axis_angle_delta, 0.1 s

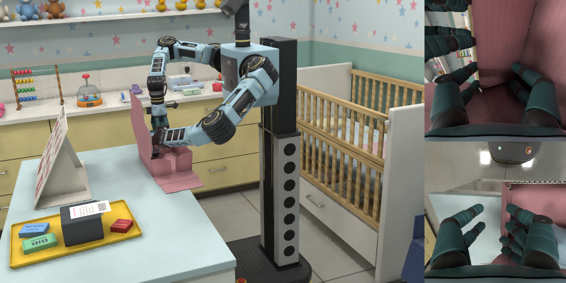R 391 -154 915, 0 2 -100, -7 100 2, 36, tips 18 -27 131, 19 25 130, -19 26 130, -19 -26 131. L 464 -110 877, 18 -90 -39, -6 38 -92, 51, tips 18 34 131, 19 -33 131, -19 -34 131, -19 34 131. Base. Camera 701 1657 1481, -27 -91 -32, -95 31 -5

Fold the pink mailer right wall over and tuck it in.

right position: 0.1 -0.2 -1.0; rotation: -1.00 0.00 -0.05 1.0; gripper: 3.7; thumb: 0.0 0.0 0.0; index: 0.0 0.1 0.1; middle: 0.0 0.1 0.1; ring: 0.0 0.0 0.0
left position: 0.0 0.2 -0.9; rotation: 0.71 0.71 -0.04 1.1; gripper: 3.7; thumb: 0.0 0.1 0.0; index: 0.0 1.3 -0.2; middle: 0.0 3.2 -0.9; ring: 0.0 0.0 0.0
base: 0.0 0.0 0.0
